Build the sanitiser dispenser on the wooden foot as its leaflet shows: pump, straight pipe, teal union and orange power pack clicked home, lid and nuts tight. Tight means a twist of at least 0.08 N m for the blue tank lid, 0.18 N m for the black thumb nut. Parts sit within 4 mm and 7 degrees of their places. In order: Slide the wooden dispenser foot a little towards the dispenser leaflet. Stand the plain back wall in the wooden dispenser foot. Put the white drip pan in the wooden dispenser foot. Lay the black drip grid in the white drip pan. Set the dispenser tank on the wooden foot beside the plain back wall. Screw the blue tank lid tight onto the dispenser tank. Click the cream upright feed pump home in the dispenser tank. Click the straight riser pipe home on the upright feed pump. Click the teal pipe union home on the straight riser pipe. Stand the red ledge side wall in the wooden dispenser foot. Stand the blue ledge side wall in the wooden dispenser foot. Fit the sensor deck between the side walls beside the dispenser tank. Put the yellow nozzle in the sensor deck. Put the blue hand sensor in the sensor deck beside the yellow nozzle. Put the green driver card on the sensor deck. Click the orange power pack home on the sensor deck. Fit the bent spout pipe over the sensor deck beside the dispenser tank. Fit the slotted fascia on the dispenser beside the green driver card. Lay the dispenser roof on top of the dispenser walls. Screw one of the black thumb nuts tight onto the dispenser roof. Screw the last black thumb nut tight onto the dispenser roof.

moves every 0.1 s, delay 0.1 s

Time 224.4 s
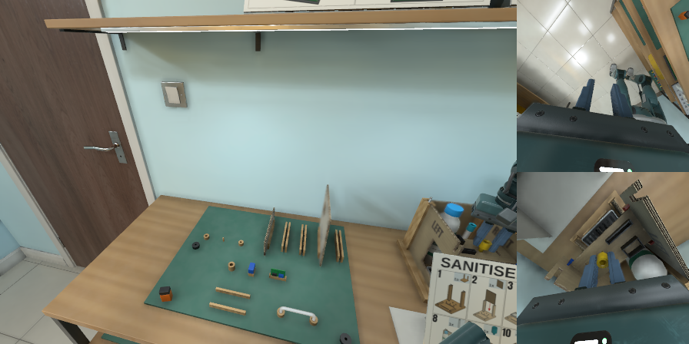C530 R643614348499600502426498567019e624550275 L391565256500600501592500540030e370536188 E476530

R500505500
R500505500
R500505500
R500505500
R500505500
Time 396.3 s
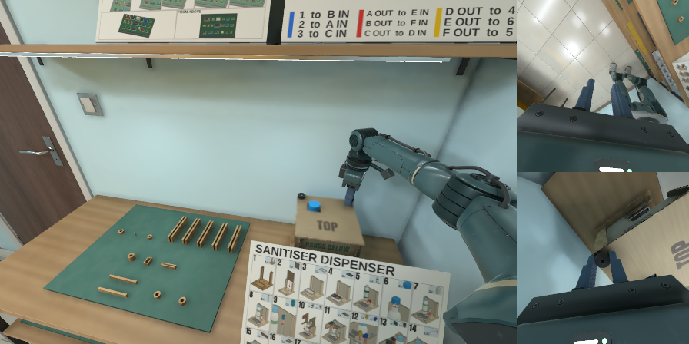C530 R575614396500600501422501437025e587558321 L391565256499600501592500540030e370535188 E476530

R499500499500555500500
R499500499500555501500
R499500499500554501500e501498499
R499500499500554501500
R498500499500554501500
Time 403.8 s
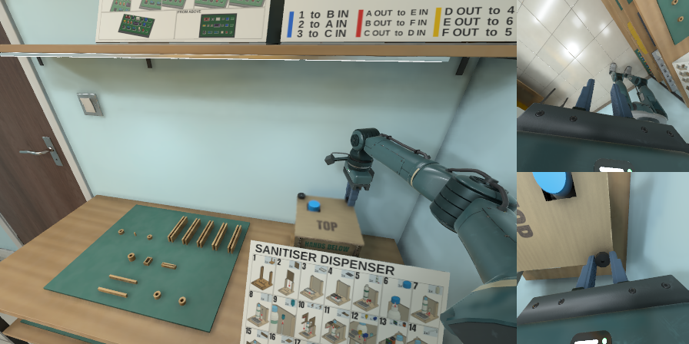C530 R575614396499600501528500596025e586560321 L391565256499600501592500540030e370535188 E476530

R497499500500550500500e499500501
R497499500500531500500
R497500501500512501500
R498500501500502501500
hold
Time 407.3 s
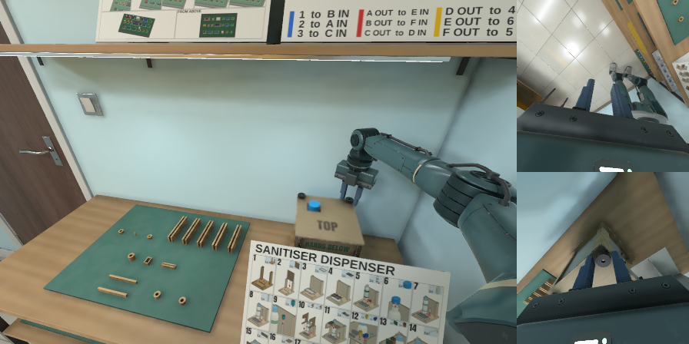C530 R575614396499600501575502434031e587557321 L391565256500600501592500540030e370535188 E476530

R500500500500500500500
hold
R499500500500504500500
R499500500500523500500
R499500500500543500500
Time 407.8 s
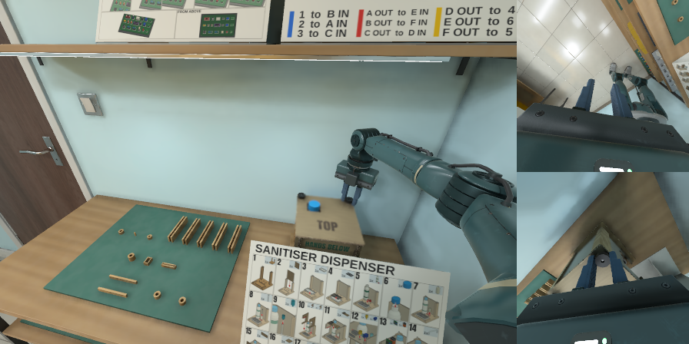C530 R575614396499600501571502429025e588557321 L391565256499600501592500540030e370535188 E476530

R499500500499553500500
R499500500499554500500e498497501
R500500500500553500500
R500500500500554501500
R500500499500555501500
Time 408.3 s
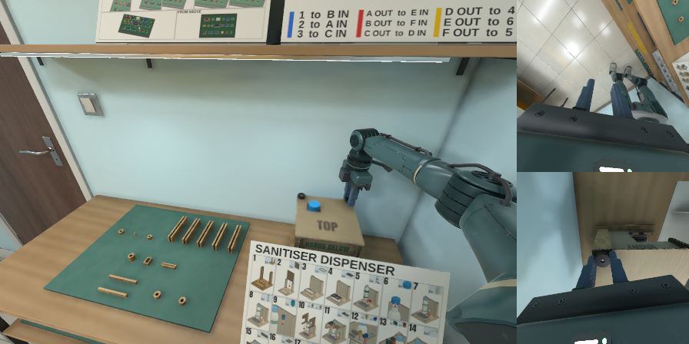C530 R575614396500600502482502402025e587557321 L391565256499600501592500540030e370535188 E476530

R499500499500555501500
R499500499499554501500
R499500499499555501500
R499500499499554501500
R499500499500554501500e501498500
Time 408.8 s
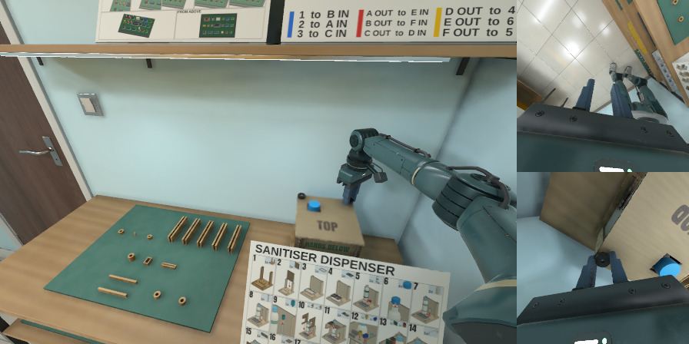C530 R575614396500600501407501463025e586559321 L391565256499600501592500540030e370535188 E476530

R499500498500555501500
R499500498500555501500
R498500499500554501500
R498500499500555501500
R497500499500555502500
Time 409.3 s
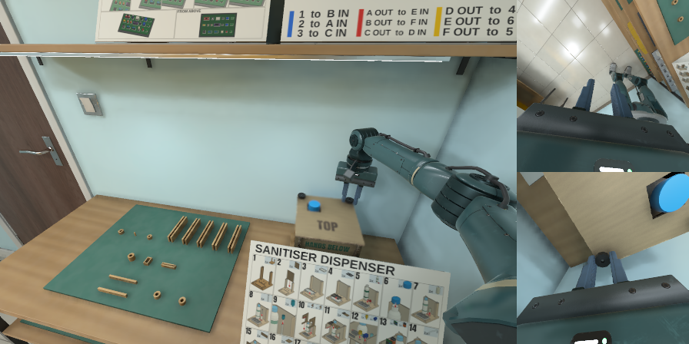C530 R575614396501600501420500560025e586559322 L391565256499600501592500540030e370535188 E476530

R497500499500554502500
R497499499500554501500e500500500
R497499500501554501500
R497500500501553501500
R498500500500554501500
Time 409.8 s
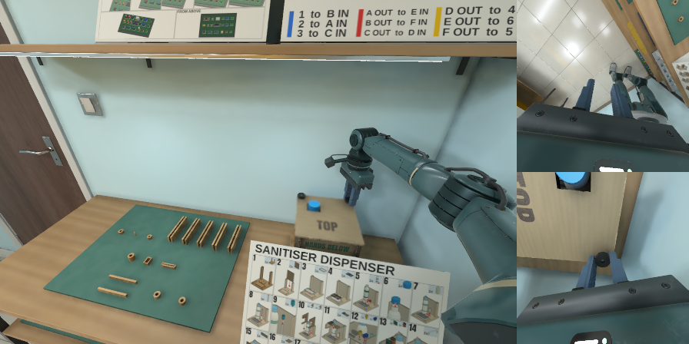C530 R575614396500600500518500598025e586560322 L391565256499600501592500540030e370535188 E476530

R498500500501554501500e502500499
R497499500501550501500
R498499500500532501500
hold
R498499500
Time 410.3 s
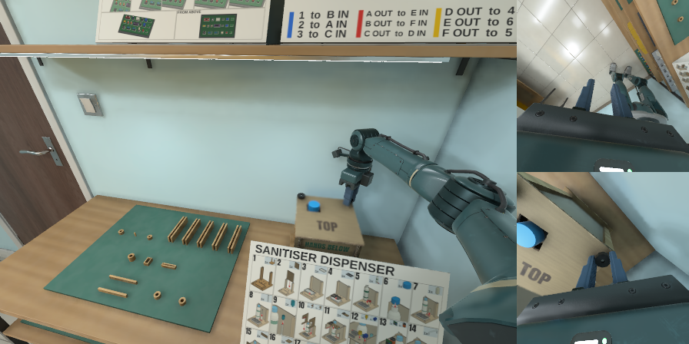C530 R575615396499600500577500564025e586560321 L391565256499600501592500540030e370535188 E476530

hold
R498499500500496500510
R498499500500477500508
R499500500500457501500
R501500500500448501500
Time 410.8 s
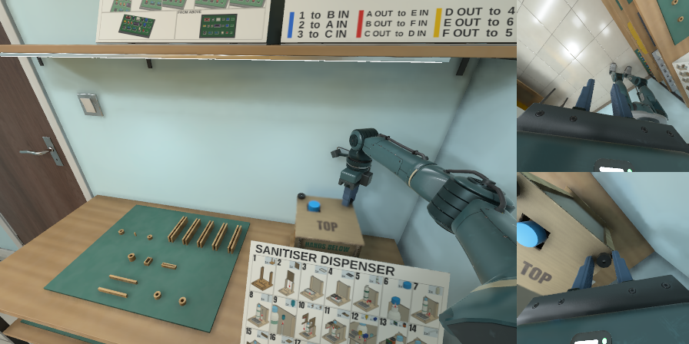C530 R574614396499600500561500580033e586560322 L391565256500600501592500540030e370535188 E476530

R501500500501446501500
R500500500501446500500e503495500
R500500499500447500500
R501499500500447500500
R501500500500446500500
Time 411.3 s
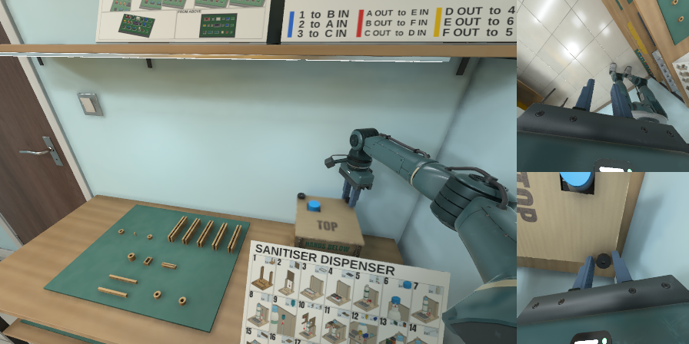C530 R575614396499600500466500594033e586559322 L391565256500600501592500540030e370535188 E476530

R500500500500447500500
R500501500500446500500
R500500500500446500500
R500500500500446500500
R500500500500445500500
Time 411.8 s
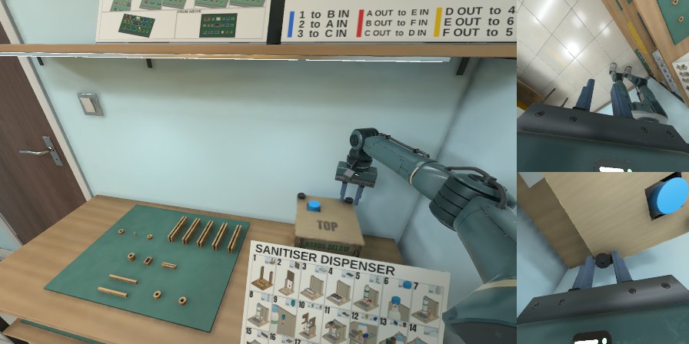C530 R575614396499600500403500523033e586559322 L391565256500600501592500540030e370535188 E476530

R500500500500446500500e500496502
R500500500500447501500
R500500500500446501500
R500500500500446500500
R500500500500446500500
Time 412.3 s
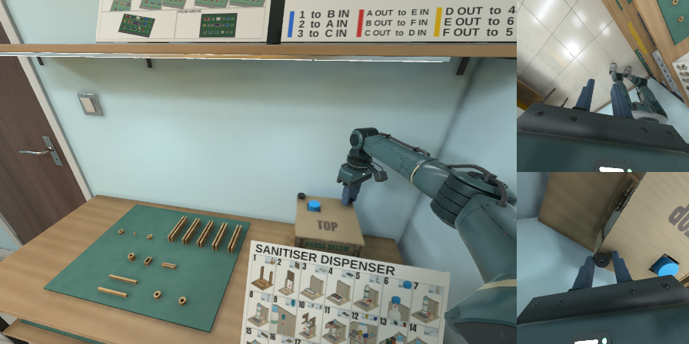C530 R575614396500600500436499423033e586558322 L391565256500600501592500540030e370535188 E476530

R500500500500446500500
R500500500500446500500
R500500500501446500500e503496500
R500500500501446501500
R501500500500447500500
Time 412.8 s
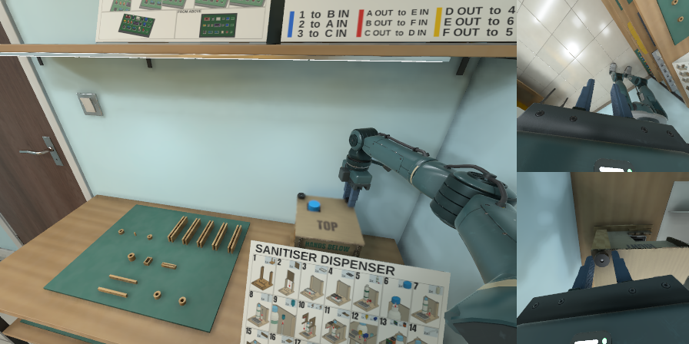C530 R575614396500600500521500402033e587557321 L391565256499600501592500540030e370535188 E476530

R500500500500450500500
R499500500500468500500
R500500500
hold
R500500500500500500468
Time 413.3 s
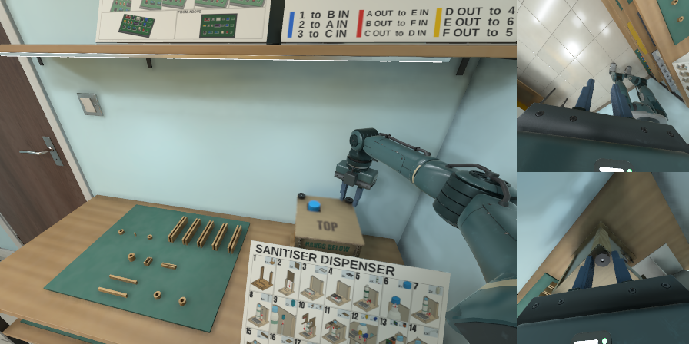C530 R575614396500600500571500430033e587557322 L391565256500600501592500540030e370535188 E476530

hold
hold
hold
R500500500500504500500
R500500500500523500500
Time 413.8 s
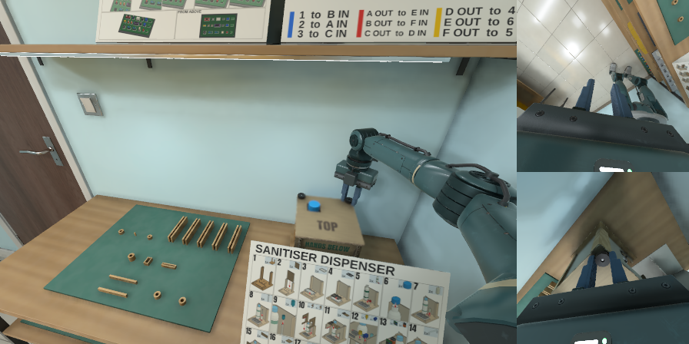C530 R575614396500600500571500429024e587557322 L391565256500600501592500540030e370535188 E476530

R500500500500542500500
R500500500500551500500
R500500500500554500500e500498500
R501500499500554500500
R501500499500553500500
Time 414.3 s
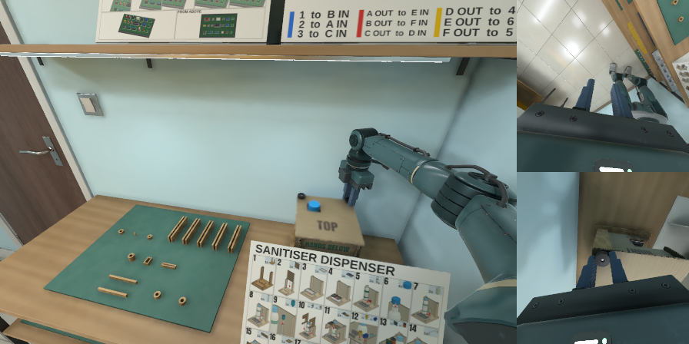C530 R574615396500600500488500401024e586557322 L391565256499600501592500540030e370535188 E476530

R500500499499554500500
R500500499499555500500
R500500499499555500500
R500500498499553500500
R499500498499553500500e500499501
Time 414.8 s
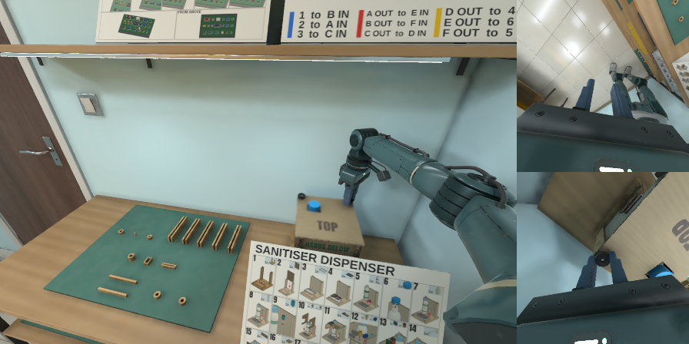C530 R575615396499600500414500448024e586559322 L391565256500600501592500540030e370535188 E476530

R499500498499554500500
R498500498499554500500
R498500498499555500500
R498500499499554500500
R497500499499553500500e499498500
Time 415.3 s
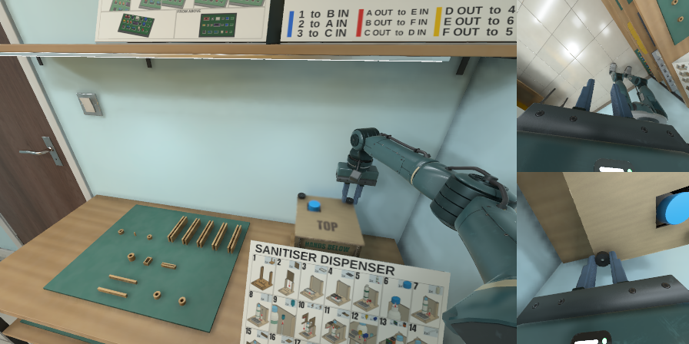C530 R575614396499600500411499545024e586559321 L391565256499600501592500540030e370535188 E476530

R497500499499553500500
R497500499499554501500
R497500499499553501500
R496500500499553501500
R496500500499553501500
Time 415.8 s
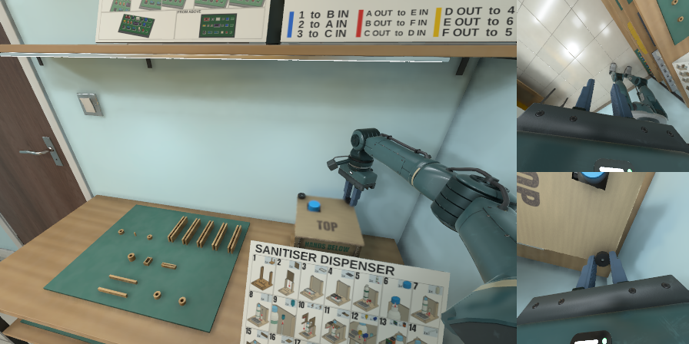C530 R575614396499600501489499599024e586560321 L391565256499600501592500540030e370535188 E476530

R496500500499554501500
R497500501500554501500
R497500501500550501500e500498501
R496500501500532501500
hold
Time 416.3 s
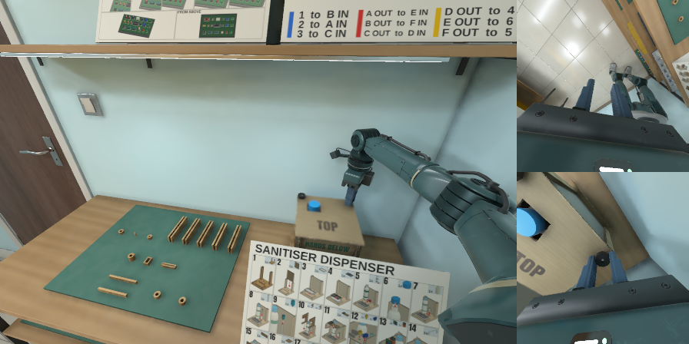C530 R575614396499600501574500567024e587560321 L391565256499600501592500540030e370535188 E476530

hold
hold
R500500500500500500500
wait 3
R497500501500477501510
R496499501500455501508
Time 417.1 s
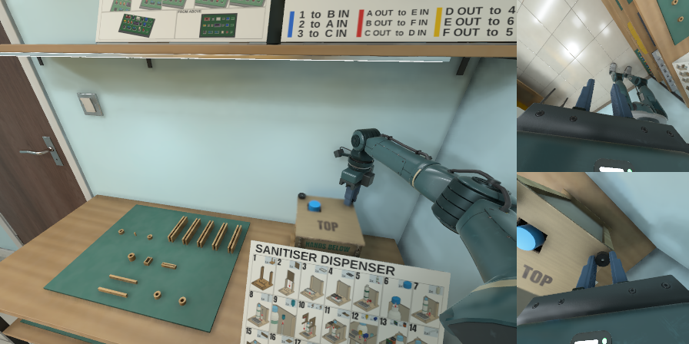C530 R575614396500600501575500567024e587560321 L391565256499600501592500540030e370535188 E476530

R497499501500448500500
R500500500500448499500
R501500500500447499500
R500500500500446500500
R500500500499447500500e499496501
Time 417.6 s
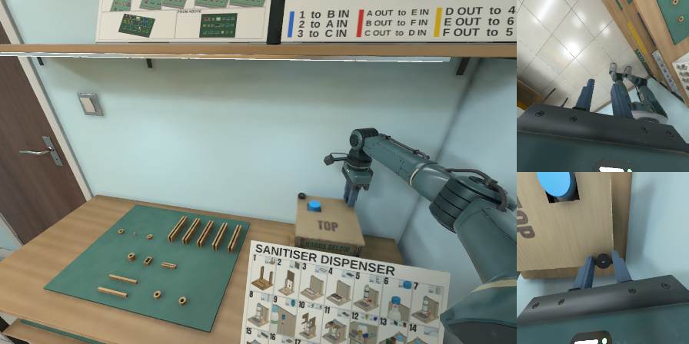C530 R575614396500600500487499599032e586560321 L391565256499600501592500540030e370535188 E476530

R500500500500447500500
R501500500500448500500
R501500500500447500500
R500500500500448500500
R500500500500447500500
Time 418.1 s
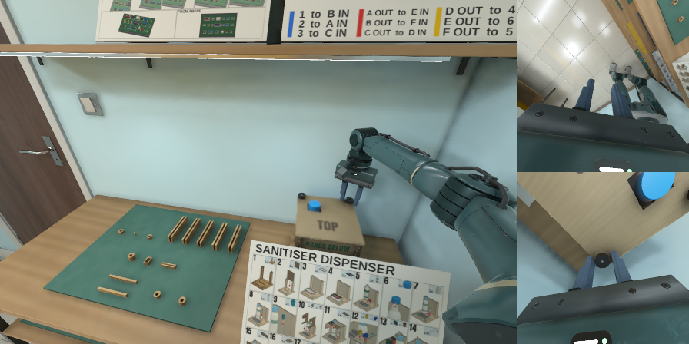C530 R575614396500600500410500544032e586559322 L391565256500600501592500540030e370535188 E476530

R500500500500447499500e501496500
R500500500500446499500
R500500500500446500500
R500500500500446500500
R500500500500447500500
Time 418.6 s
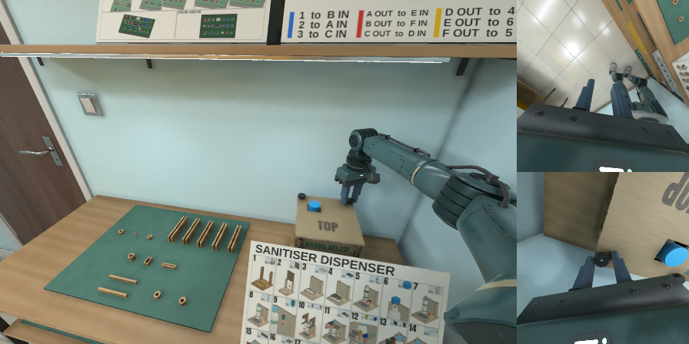C530 R575615396500600501414501449032e587558321 L391565256500600501592500540030e370535188 E476530

R500500500500451500500
R500500500500469500500
R500500500500489500500
hold
R500500500500500500468
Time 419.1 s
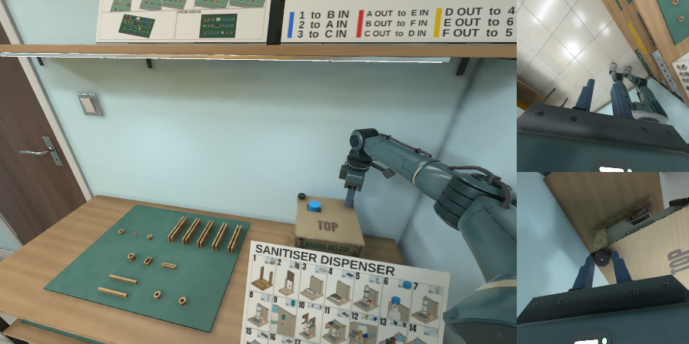C530 R575614396500600501456501410032e587558321 L391565256500600501592500540030e370535188 E476530

hold
hold
hold
hold
hold
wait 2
